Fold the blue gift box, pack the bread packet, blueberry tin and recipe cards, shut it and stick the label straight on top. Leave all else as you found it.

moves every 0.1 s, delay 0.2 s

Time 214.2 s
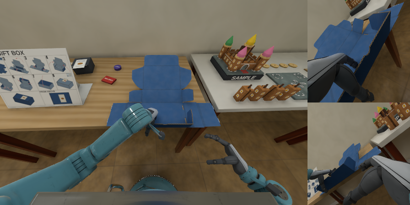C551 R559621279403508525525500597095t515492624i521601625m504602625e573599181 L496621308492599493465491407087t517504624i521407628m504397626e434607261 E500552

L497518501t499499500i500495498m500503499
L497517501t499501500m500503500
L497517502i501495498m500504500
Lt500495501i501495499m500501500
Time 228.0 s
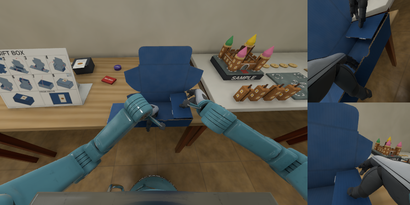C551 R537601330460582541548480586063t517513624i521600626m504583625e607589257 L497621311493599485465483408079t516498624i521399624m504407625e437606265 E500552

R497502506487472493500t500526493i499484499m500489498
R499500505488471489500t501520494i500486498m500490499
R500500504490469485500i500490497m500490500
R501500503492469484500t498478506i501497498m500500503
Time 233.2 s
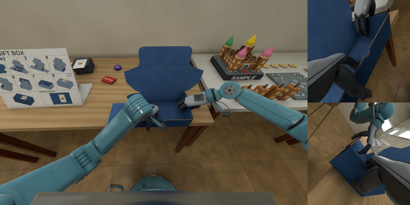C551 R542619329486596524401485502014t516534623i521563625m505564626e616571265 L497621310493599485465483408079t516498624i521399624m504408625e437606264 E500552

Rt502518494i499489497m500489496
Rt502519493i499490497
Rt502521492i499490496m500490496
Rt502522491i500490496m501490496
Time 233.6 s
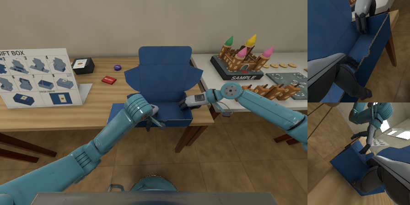C551 R543619330484596524401483502006t516537622i521557624m504558625e617571264 L497621311493599485465483408079t516498624i521399624m504408625e437606264 E500552

R499497502502500500500t502520493i500491497
R499497503504500499500t501516494i500494498m501492497
R499497504508501497500t500513495i499496498m500493497
R498496506512502495500t500512496i499497499m500494497
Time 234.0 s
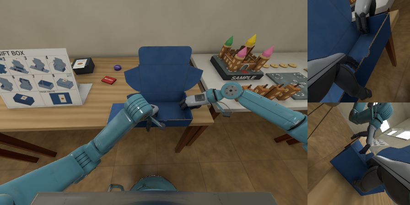C551 R543619330484595526401483502004t517537623i521556624m504557625e617571264 L497621311493599485465483408079t516498624i521399624m504408625e437606264 E500552

R499495508515502494500t500510496i500497499
R499495509516502493500t499510497i500498500
R500496509516502494500t499509497
R500497508514502495500t498508497m500493497
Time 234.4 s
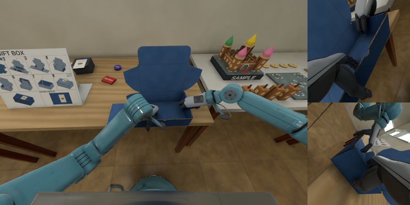C551 R543618332492591541400491501005t517537623i521557624m504558626e618571262 L497621311493599485465483408080t516497624i520398624m504407625e437606264 E500552

R501502507511502497500
R501505506508501498500t498507498
R502509505506501499500i500498499
R502512505504501500500
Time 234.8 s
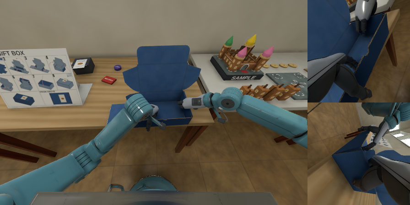C551 R542618334498583556400496502006t517538623i521558625m504559626e619572260 L497621311492599485466483408081t516497624i520397624m504406624e437606265 E500552

R502514504503501500500
R503515504502500499500m500494498
R503514503
Ri500499500
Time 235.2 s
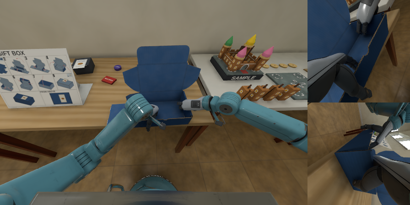C551 R542620335498579561400496502005t515537623i521557624m504558625e619573259 L497621311492599485466483408081t516497624i520397624m504406624e437606265 E500552

hold
hold
R503512503
R503513503
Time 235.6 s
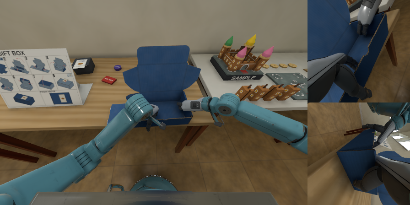C551 R542620335498579562400496502006t514537623i521557624m504558625e619574259 L497621311492599485466483408081t516497624i520397624m504406624e438606265 E500552

R503515502t502507498i500497499m501495499
R503516502
hold
hold
hold
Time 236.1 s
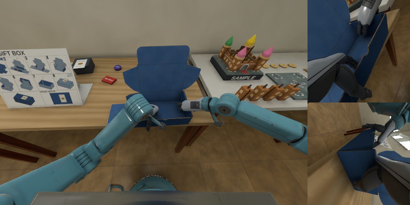C551 R542621335498579561400496502005t513537623i521557624m504558626e619574259 L497621311492599485466483408082t516497624i520397624m504405624e438606265 E500552

hold
hold
hold
R503513502 L497513496492500503500
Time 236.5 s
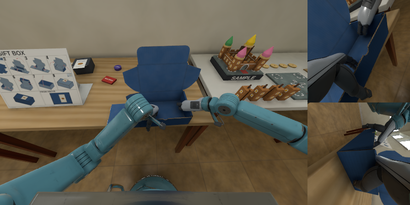C551 R542621335498579561400496502005t513537623i521557624m504558626e618574259 L497621311492599485466483408081t516497624i520397624m504406624e438606265 E500552

R502510502t503510496i499496498m500494497 L497508496494500503500t500501500e496498505
R501506501501500500500 L496501495497500502500t499507500i501505502m500497501e490495510
R500501501t503512496i499494498m500492497e502497501 L493493493499499501500t500512500i500501502m500492501e486493511
R499499501e501496501 L486487486500498501500t500511499i500494499m500492500e480491510
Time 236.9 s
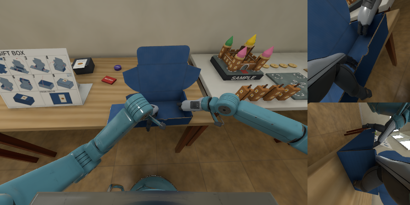C551 R542620335499579561400497502005t513537623i521556624m504558625e619574259 L496620310492599485466483408081t516498624i521401625m504404625e435605266 E500552

R499498501 L481486479500498502500t500507499i500495499e480493505
R499499499 L484491474500499502500e485498498
R500500498 L490496474499499502500e489498498
R501501496 L496499478e488493506
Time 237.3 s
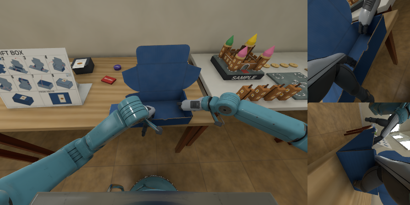C551 R541619334499579562400497502005t514536623i520556624m504557626e619572259 L491615303491599486468484407096t515510624i521397625m504396625e428602268 E500552

R501501493 L499500483e487488512
R501501490 L501501485e489488514
R501501489 L501501486e491488513
R501501490 L501500488e493489511
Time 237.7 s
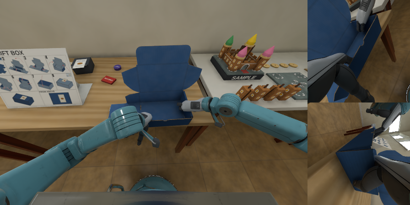C551 R542619333499579562400497502005t514537623i520556624m504557626e619572258 L489615295489598486469483406096t515510623i521396625m504396625e424600270 E500552

R501501491t502510497i500497499m500495498 L500497492e494487512
R501501493t501503499i500499499m500498499 L500489499e494478522
R500501495t500499500i500501500m500501500 L499479505e495467531
Rt500499500i500501500m500501500 L498466508500500499500e496456537
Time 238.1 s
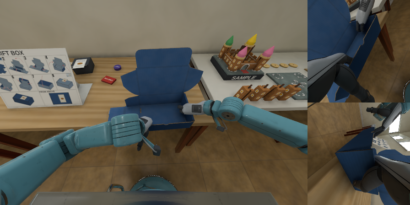C551 R542620328499579562400497502005t514536623i520556624m504557626e621572255 L489614290489598485469483407096t515510623i521396625m504396625e421592278 E500552

R500500499 L497458508500499497500t500494501i500505501m500503500e493451534
R500496498i500501500m500501500 L490464513500496491500t500489501i500511501m500509500e475461516
R500491497t500497500i500504500m500504500 L482478520500494484500t500486500i500514500m500513500e455482491
R500481494t501488500i500511501m500512499 L472494528500491477500t500488500i500511500m500513500e435501464
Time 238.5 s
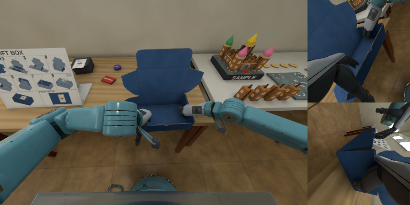C551 R542619327499579562400496502009t514534624i520557624m504559626e622571254 L488599293493599486469485406095t515508624i521399625m504397625e416574290 E500552

R500471493t501482500i500517501m500515499 L466504533500489472500t500489500i500510500m500512501e427506444
R499464492499500500500t501480500i500520501m500519499 L461507528501488471500t500487500i500512500m500512500
R497463494498500500500t501487501 L459507521501488470500t500487500i500511500m500512500
R489468497493501500500i501508500m500508500 L460507518501488470500t500489500i500511500m500512500
